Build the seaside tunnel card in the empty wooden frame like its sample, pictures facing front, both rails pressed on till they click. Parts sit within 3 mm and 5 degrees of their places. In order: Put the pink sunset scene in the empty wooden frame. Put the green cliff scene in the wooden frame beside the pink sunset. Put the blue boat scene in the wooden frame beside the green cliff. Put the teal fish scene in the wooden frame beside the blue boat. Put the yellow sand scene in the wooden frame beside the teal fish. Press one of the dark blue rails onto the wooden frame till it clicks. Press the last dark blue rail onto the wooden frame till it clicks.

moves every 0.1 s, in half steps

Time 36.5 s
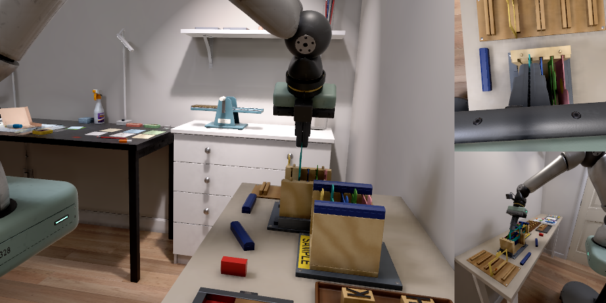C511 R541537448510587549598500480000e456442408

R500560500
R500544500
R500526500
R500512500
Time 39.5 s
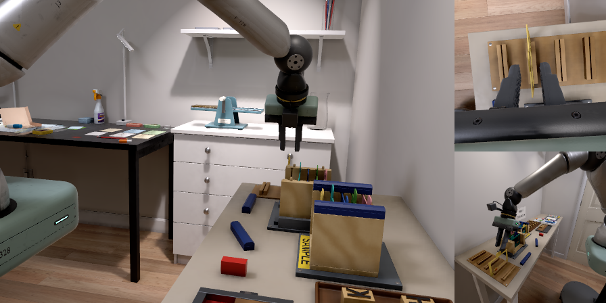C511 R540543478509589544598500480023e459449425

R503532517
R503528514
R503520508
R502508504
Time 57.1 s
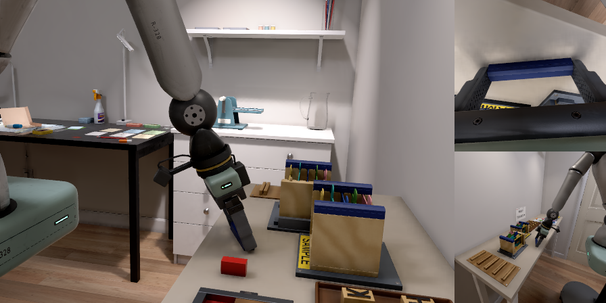C511 R511570413537592509476500597094e448436398

R500490500500498500490
R500476500500496500500
R499454501500484500500
R499436504500470500500
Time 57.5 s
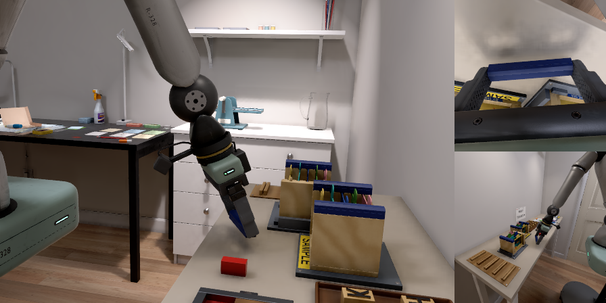C511 R511563413537592513467500594094e443433395

R499426501500462500500
R500422503500460500500
R507424507500456500500e456490451
R520432513501450501500e479498458
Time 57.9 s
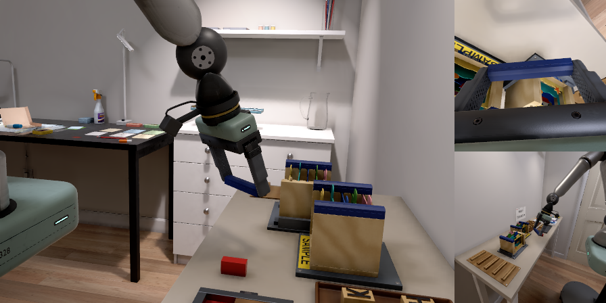C511 R511548414532592521443501582095e432429382

R540448521503448500500
R560468526501448499500
R577486531500448500500
R588496535500448500500
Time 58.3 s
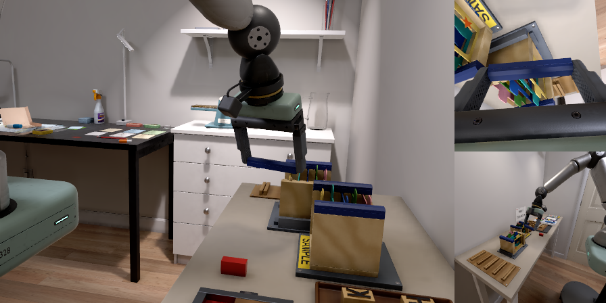C511 R526539421519592534413500549095e441435373

R585504532500452500500
R572510529500460500500
R552516521501470499500
R526520510501482499500
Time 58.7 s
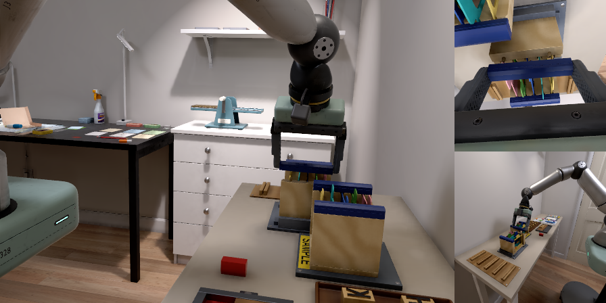C511 R540542426508592538403500522095e459449369

R510516504500492500500
R503508503
hold
hold
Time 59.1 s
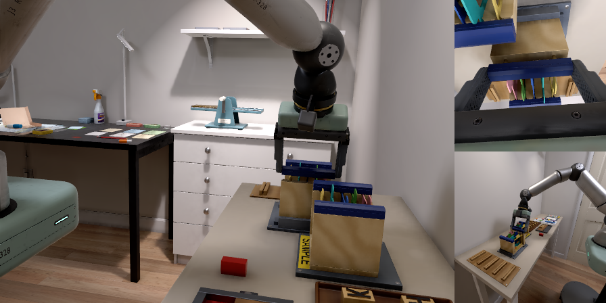C511 R540544426508592538402500520095e462452369

hold
R499506499
R499514499
R500518500
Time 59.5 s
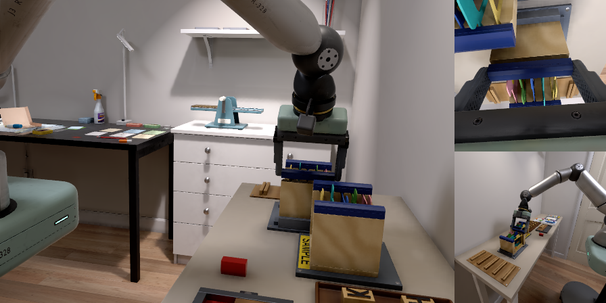C511 R540546426508592538402500521095e462452369

R499520501
R499520501
R499524501500500500500
R499526501
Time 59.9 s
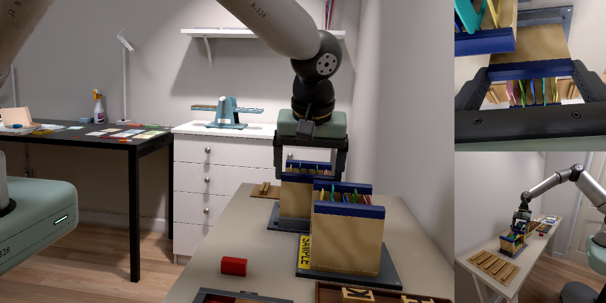C511 R540547426508592539402500520095e463453368

R499522501
R499516501
R499508501
R499502501
R499494501
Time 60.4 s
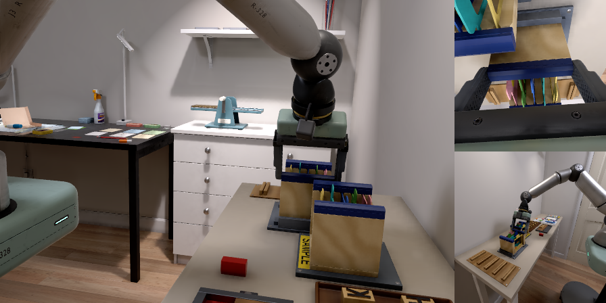C511 R540547426508592539402500520095e462453368

hold
R500494500
hold
hold
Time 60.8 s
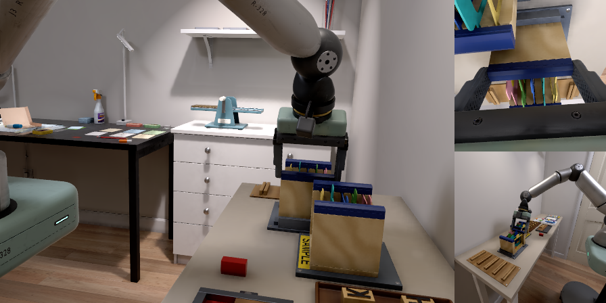C511 R540546426508592538402500520094e462452369

hold
R499502499
R499504499500500500512
hold
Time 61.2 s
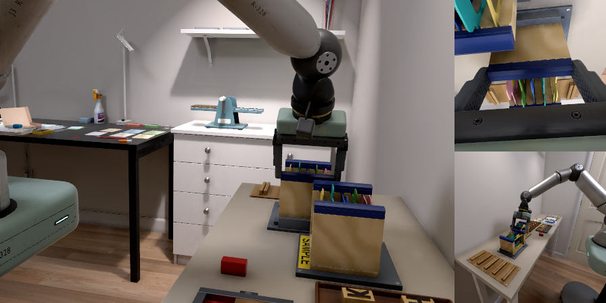C511 R540547426508592538402500520105e462452369

hold
hold
hold
R500490500
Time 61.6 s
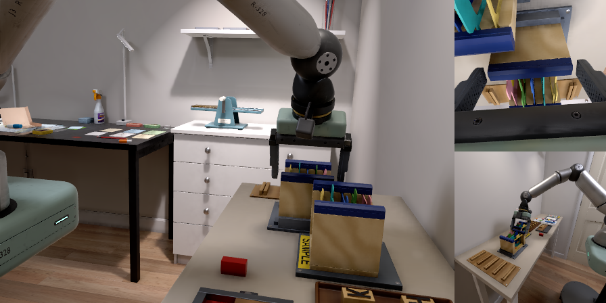C511 R540547426508592538402500520106e462452369

R500476500
R493454499
R481438496500500500504
R457432493
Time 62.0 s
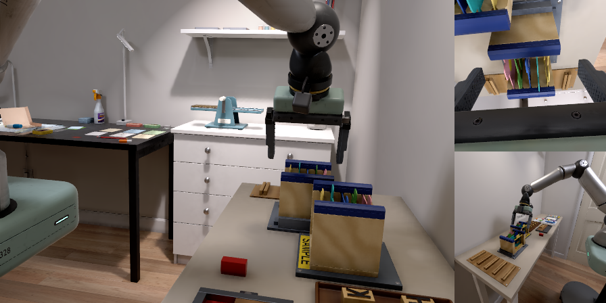C511 R537535426508592538402500521110e458448369

R436438489
R429448488
R436458489
R454472493
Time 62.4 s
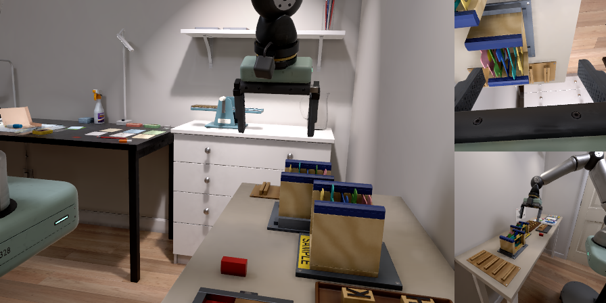C511 R523525423509592538402501521110e442437369

R473484497
R487494499
hold
hold
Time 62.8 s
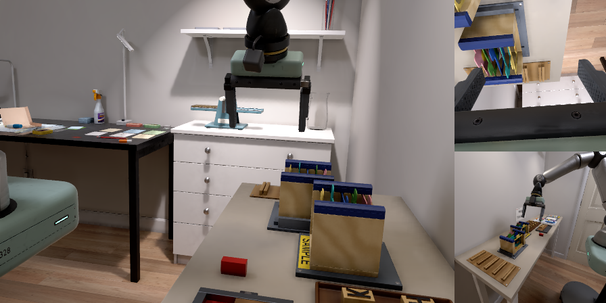C511 R520523423508592538402500520110e438434370

hold
hold
hold
hold
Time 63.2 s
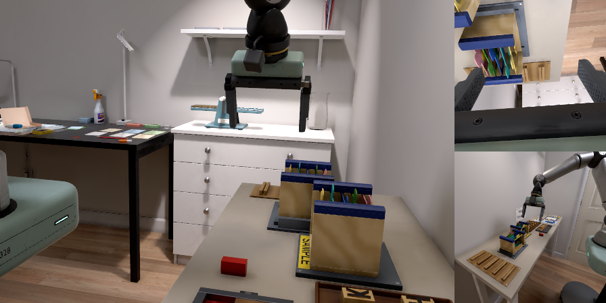C511 R520523423508592538402500520110e438434370

hold
hold
hold
hold
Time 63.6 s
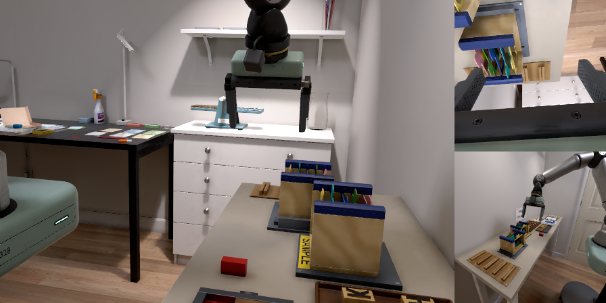C511 R520523423508592538402500520110e438434370

done
